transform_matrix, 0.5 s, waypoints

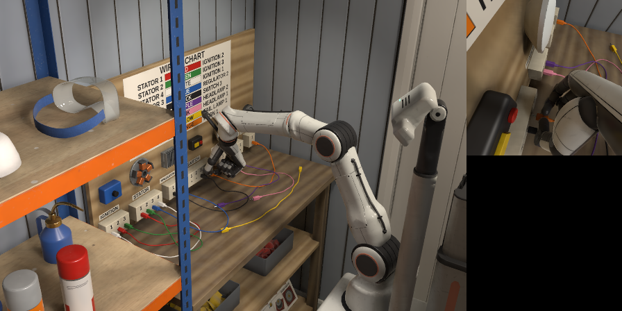R 751 -133 49, 41 32 -85, -11 -91 -40, 0, tips 24 52 154, 27 79 157, 9 64 89, -14 61 79, -31 59 72. Base. Camera -291 1284 1011, 50 -74 -45, -83 -56 1
matrix: 0.903 -0.115 0.415 0.751 -0.264 -0.908 0.324 -0.133 0.340 -0.402 -0.850 0.049; gripper: 0.000; thumb: 0.024 0.052 0.154; index: 0.027 0.079 0.157; middle: 0.009 0.064 0.089; ring: -0.014 0.061 0.079; little: -0.031 0.059 0.072
base: 0.000 0.000 0.000

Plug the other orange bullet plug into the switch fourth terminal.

matrix: 0.902 -0.114 0.416 0.762 -0.264 -0.909 0.323 -0.134 0.341 -0.401 -0.850 0.048; thumb: 0.029 0.072 0.144; index: 0.030 0.059 0.144; little: -0.030 0.059 0.073
